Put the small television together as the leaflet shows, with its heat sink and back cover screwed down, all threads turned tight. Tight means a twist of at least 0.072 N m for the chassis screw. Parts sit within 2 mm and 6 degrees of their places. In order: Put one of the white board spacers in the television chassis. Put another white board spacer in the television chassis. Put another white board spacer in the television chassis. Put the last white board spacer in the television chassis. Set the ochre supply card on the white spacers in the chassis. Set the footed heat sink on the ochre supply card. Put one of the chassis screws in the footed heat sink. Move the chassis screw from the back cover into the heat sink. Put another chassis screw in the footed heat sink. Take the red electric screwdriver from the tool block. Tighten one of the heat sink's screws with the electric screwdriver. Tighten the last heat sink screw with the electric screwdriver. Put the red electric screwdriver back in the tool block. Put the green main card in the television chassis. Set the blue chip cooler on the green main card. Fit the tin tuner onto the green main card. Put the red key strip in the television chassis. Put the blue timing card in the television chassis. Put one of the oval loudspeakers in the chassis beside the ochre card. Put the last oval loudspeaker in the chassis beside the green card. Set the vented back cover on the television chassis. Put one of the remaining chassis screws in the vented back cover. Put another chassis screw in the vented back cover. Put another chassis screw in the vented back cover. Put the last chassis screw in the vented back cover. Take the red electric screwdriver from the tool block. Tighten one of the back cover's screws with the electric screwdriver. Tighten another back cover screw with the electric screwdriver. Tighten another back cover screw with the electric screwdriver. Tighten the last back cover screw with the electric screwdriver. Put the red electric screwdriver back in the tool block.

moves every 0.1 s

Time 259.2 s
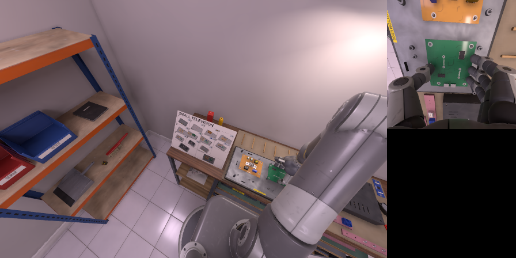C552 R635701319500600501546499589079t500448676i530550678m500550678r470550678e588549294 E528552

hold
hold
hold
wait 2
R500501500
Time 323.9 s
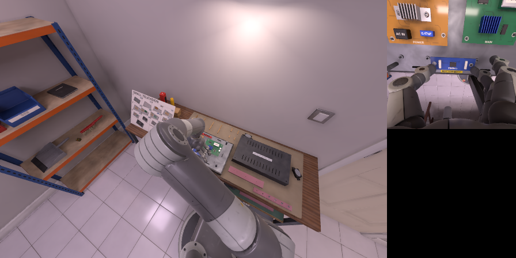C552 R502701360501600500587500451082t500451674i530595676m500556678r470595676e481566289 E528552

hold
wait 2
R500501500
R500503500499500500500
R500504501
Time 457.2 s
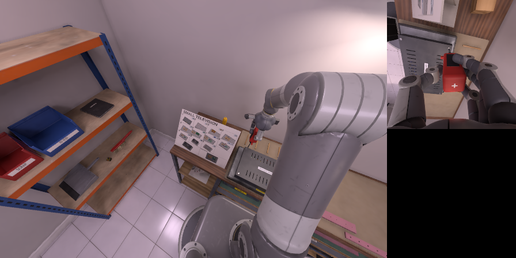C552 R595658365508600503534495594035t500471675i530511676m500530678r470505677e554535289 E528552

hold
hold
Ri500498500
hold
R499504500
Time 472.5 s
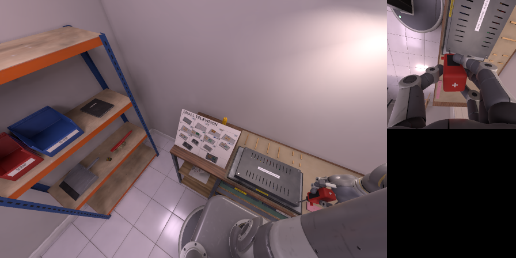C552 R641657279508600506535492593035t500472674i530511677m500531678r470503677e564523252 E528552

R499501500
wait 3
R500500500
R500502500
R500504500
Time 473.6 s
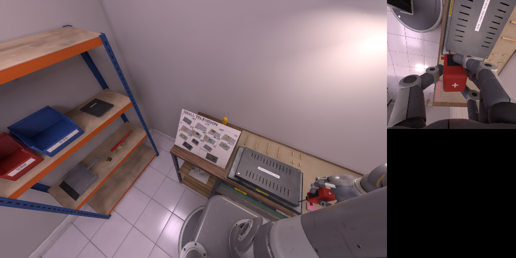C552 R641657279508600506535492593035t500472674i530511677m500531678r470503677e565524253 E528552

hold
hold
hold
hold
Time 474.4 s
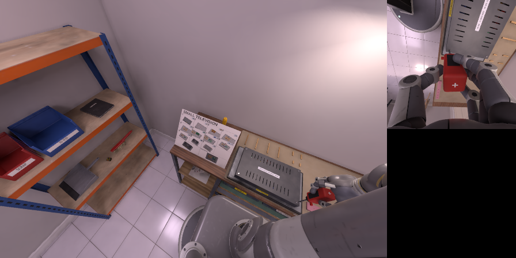C552 R641658279508600506535492593035t500472674i530511677m500531678r470503677e565524253 E528552

hold
R499504499
hold
R500504500
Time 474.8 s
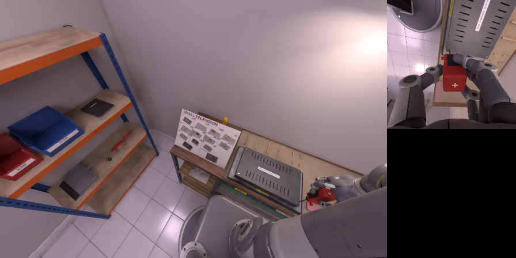C552 R641658279508600506535492593035t500472674i530511677m500531678r470503677e565524253 E528552

hold
hold
hold
hold
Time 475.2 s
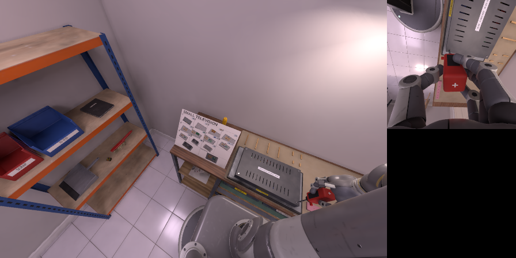C552 R641658279508600506535492593035t500472674i530511677m500531678r470503677e565524253 E528552

hold
R499504500
hold
hold
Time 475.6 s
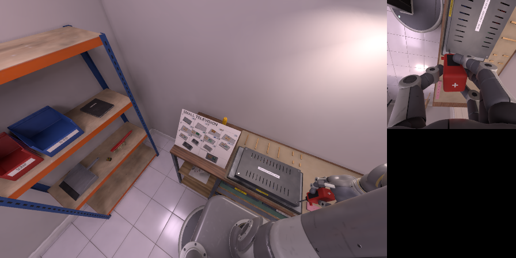C552 R641658279508600506535492593035t500472674i530511677m500531678r470503677e565524253 E528552

R500504500
hold
hold
hold
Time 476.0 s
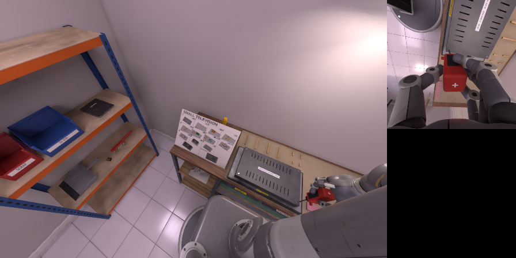C552 R641658279508600506535492593035t500472674i530511677m500531678r470503677e565524253 E528552

R499504499
hold
R500504500
R500504500
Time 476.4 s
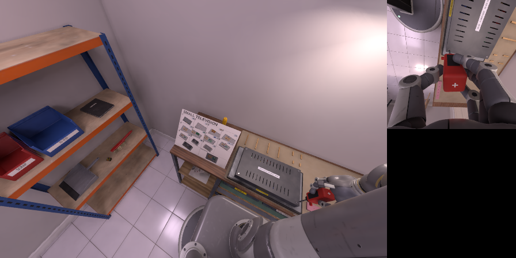C552 R641658279508600506535492593035t500472674i530511677m500531678r470503677e565524253 E528552

hold
Rt500524492i500495498r500500501
hold
hold
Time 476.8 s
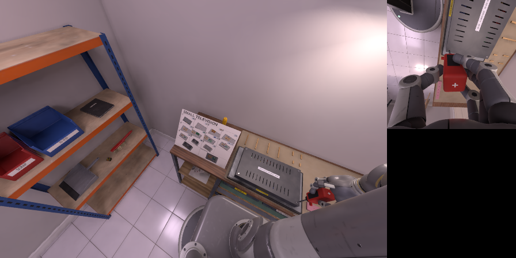C552 R641658279508600506535492593035t500472675i530511677m500531678r470504678e565524253 E528552

hold
Rr500499499
R499504500
hold
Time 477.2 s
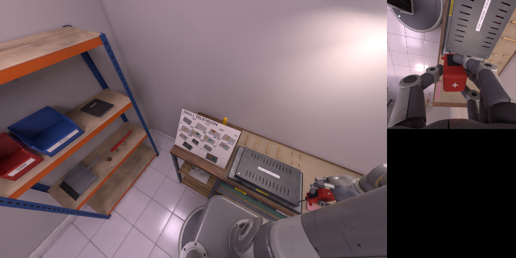C552 R641658279508600506534492594035t500472675i530511677m500531678r470504678e565524253 E528552

hold
R500504500
hold
hold
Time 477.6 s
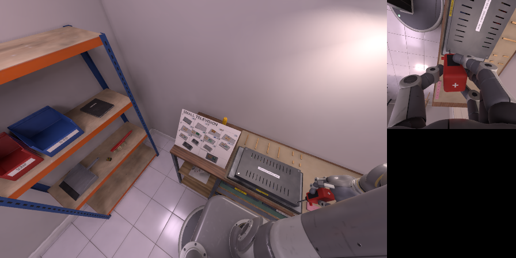C552 R641658279508600506534492594035t500473675i530511677m500531678r470505678e565524253 E528552

hold
hold
hold
R499503499501498500500
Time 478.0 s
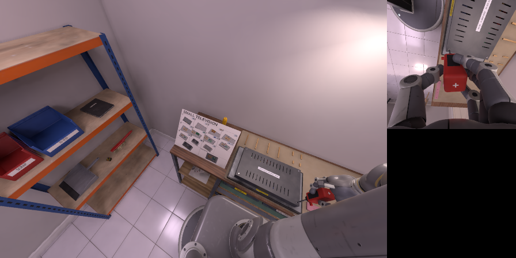C552 R641658279508600505533492594035t500473675i530511677m500531678r470505678e565524253 E528552

R499500499501495500500
R499493499
R498484501
R491474506500500500500
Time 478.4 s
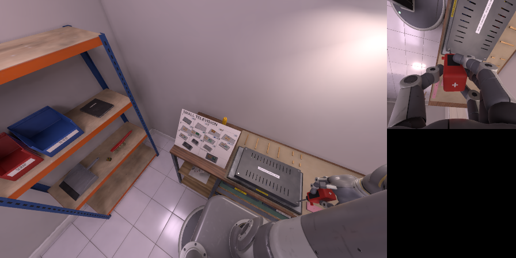C552 R640655279508600506528492596035t500473675i530512677m500531678r470504678e563523251 E528552

R483472512500500500500
R476478526
R470486538500501501500
R468493545
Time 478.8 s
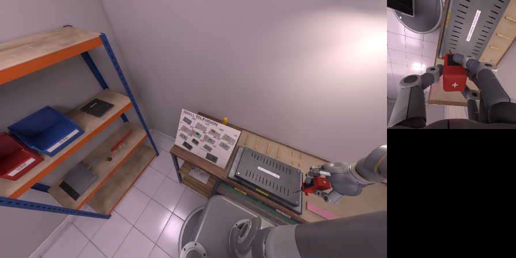C552 R631646290508600506529492595035t500473675i530512677m500531678r470504678e555522245 E528552

R466497546500502501500
R461499542
R456499535501501500500
R450499526501501500500
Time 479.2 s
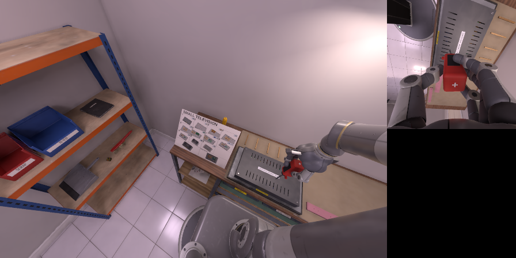C552 R613645308507600506531492595035t500473675i530512677m500531678r470504678e552521245 E528552

R446499519500501501500
R444500512500501501500
R445501508501501501500
R450502506501501501500
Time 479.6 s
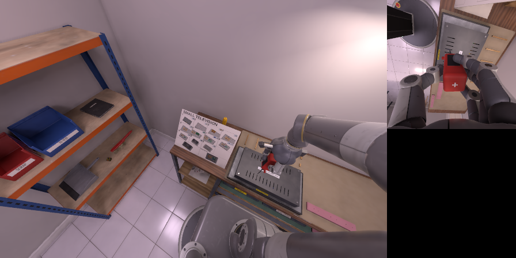C552 R592646315508600505532493594035t500473675i530512677m500531678r470504678e546521239 E528552

R456504505500501501500
R464509506500501501500
R471511507
R479512506
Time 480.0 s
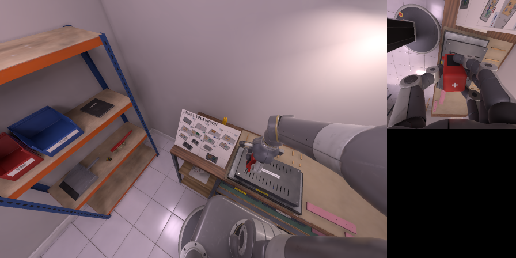C552 R573650318507600505534492594035t500473675i530512677m500531678r470504678e545521238 E528552

R487511506
R494507503
hold
hold
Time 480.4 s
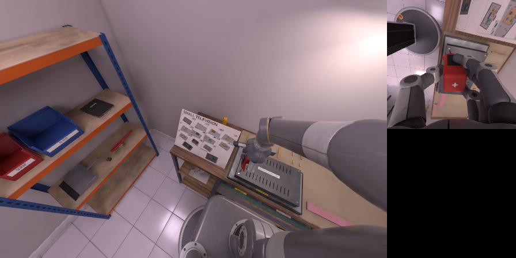C552 R569653319507600505534492594035t500473675i530512677m500531678r470504678e546521242 E528552

R500499500
hold
hold
hold
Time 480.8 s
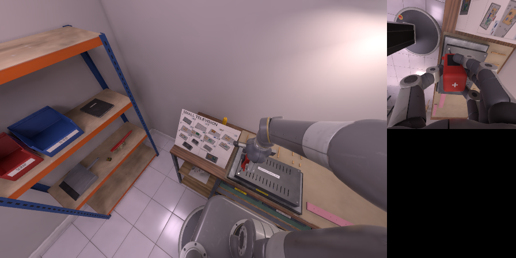C552 R569653320507600506534492594035t500473675i530512677m500531678r470504678e546521242 E528552

hold
R500503499
R500506498
R500506498
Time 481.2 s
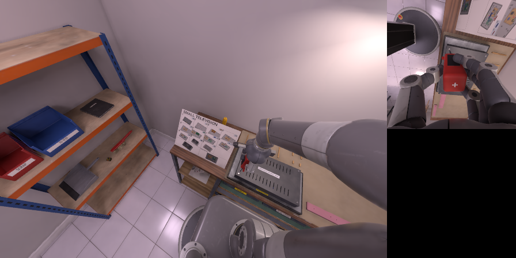C552 R569655319507600506534492594035t500473675i530512677m500531678r470504678e546521243 E528552

R500505499
R500504500
R500503500
R500502500
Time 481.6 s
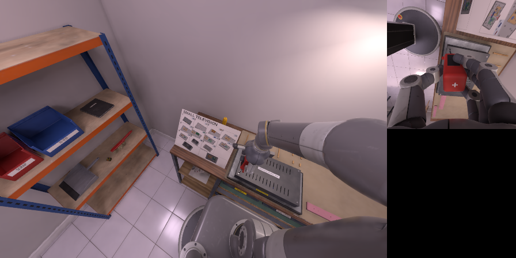C552 R569657319507600506534492594035t500473675i530512677m500531678r470504678e547521244 E528552

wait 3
R500501500
R500502500
R500503500
hold
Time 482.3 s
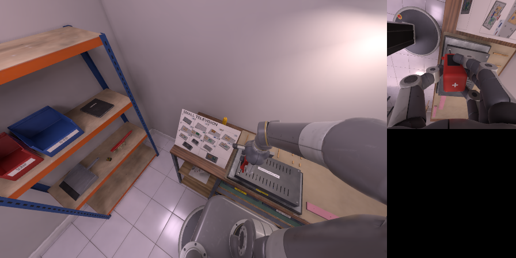C552 R569657319507600506534492594035t500473675i530512677m500531678r470504678e547521245 E528552

hold
hold
R500503499
hold
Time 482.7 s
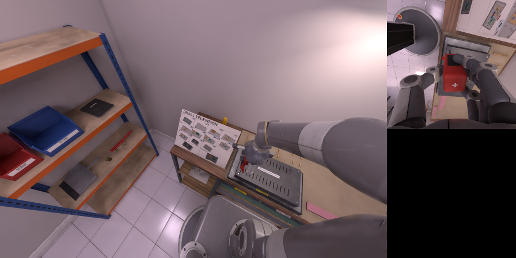C552 R569657319507600506534492594035t500473675i530512677m500531678r470504678e547521245 E528552

hold
R500503500
hold
hold
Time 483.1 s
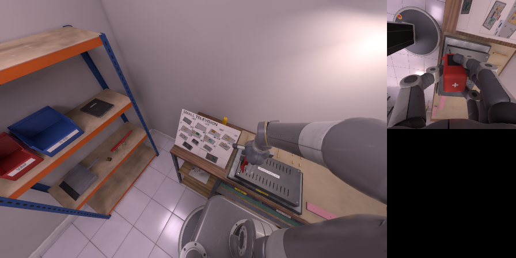C552 R569657320507600506534492594035t500473675i530512677m500531678r470504678e547521245 E528552

R500504499
hold
R500503499
hold
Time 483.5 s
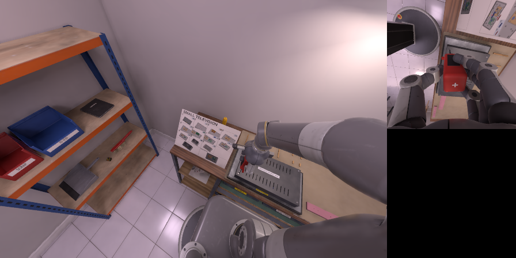C552 R569658319507600506534492594035t500473675i530512677m500531678r470504678e547521245 E528552

hold
hold
R500504500
hold
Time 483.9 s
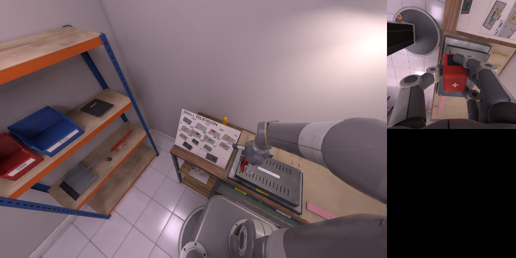C552 R569658320507600506534492594035t500473675i530512677m500531678r470504678e547521245 E528552

hold
R500503499
hold
hold
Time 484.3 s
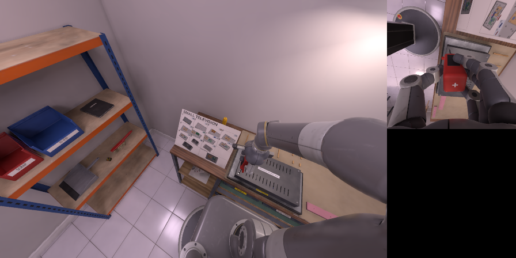C552 R569658319507600506534492594035t500473675i530512677m500531678r470504678e547521245 E528552

hold
R500504500
hold
hold
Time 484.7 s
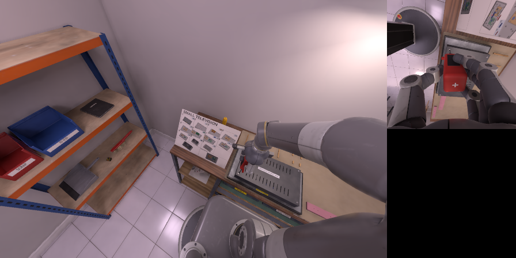C552 R569658320507600506534492594035t500473675i530512677m500531678r470504678e547521246 E528552

R500503499
hold
hold
R500504499
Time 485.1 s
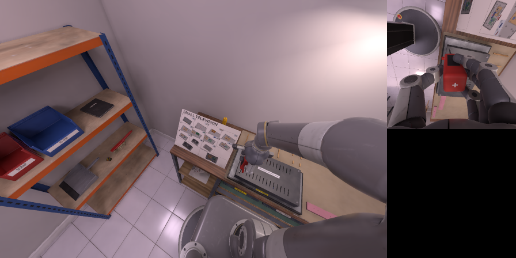C552 R569658319507600506534492594035t500473675i530512677m500531678r470504678e547521246 E528552

hold
hold
Ri500496498
hold
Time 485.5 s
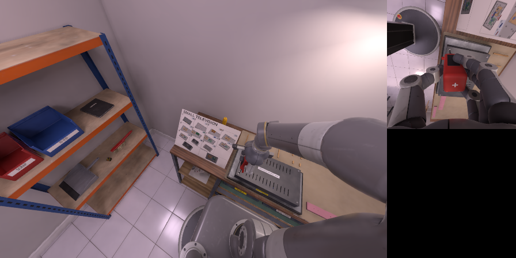C552 R569658319507600506534492594035t500473675i530512677m500531678r470504677e547521246 E528552

hold
hold
hold
hold
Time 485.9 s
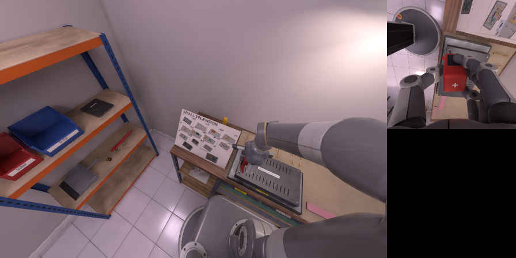C552 R569658319507600506534492594035t500473675i530512677m500531678r470504677e547521246 E528552

hold
R500504500
hold
hold
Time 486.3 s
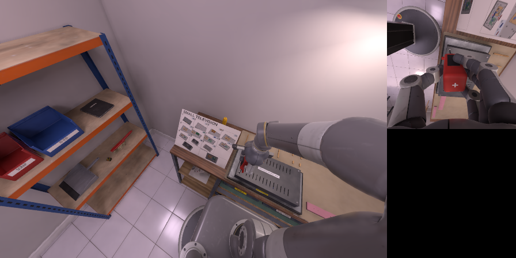C552 R569658319507600506534492594035t500473675i530512677m500531678r470504677e547521246 E528552

hold
hold
hold
hold
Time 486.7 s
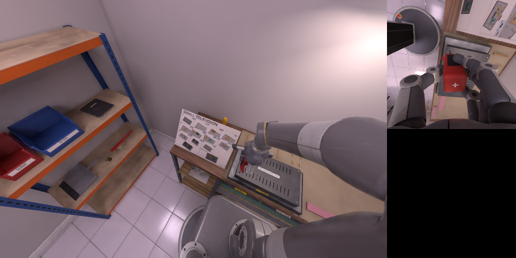C552 R569658320507600506533492594035t500473675i530512677m500531678r470504678e547521246 E528552

hold
hold
hold
Ri500497499m500469488r500498499
